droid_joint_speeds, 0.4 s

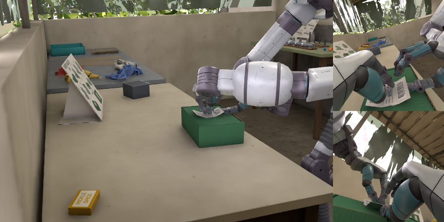R joints 54 25 -84 106 114 97 -77, 647 4 900, 90 -15 -41, 36 -27 89, 30, tips 22 29 152, 30 80 154, 6 81 154. L joints 71 28 -56 73 112 -73 -56, 701 6 886, -33 -34 -88, -8 94 -33, 0, tips 20 -51 151, 31 -64 155, 6 -63 153. Torso joints 502. Base. Camera 1290 1265 1285, -30 -91 -28, -95 32 -3

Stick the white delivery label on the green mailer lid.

[-0.02, 0.00, -0.01, 0.03, -0.02, 0.02, -0.02, 0.72, 0.000, 0.000, 0.000, 0.000, 0.003, 0.000, 0.000, 0.000, 0.000, 0.00, 0.00, 0.00, 0.00, 0.00, 0.00, 0.00, 1.00, 0.005, -0.033, -0.015, -0.003, 0.021, -0.011, 0.000, 0.010, -0.008, 0.000, 0.000, 0.000, 0.000]
